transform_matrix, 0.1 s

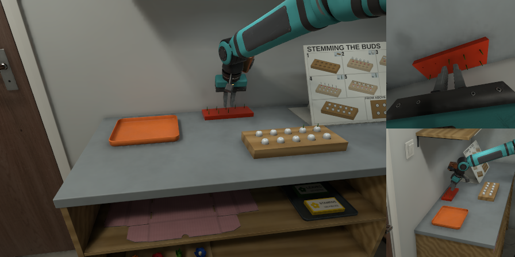R 837 -71 848, 31 -14 -94, 41 91 0, 14. Camera 107 411 1155, 82 -37 -43, -42 -91 -3
matrix: -0.856 0.412 0.313 0.837 0.386 0.911 -0.142 -0.071 -0.343 -0.001 -0.939 0.848; gripper: 0.014

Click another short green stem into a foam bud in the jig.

matrix: -0.856 0.412 0.313 0.837 0.387 0.911 -0.142 -0.072 -0.344 -0.001 -0.939 0.839
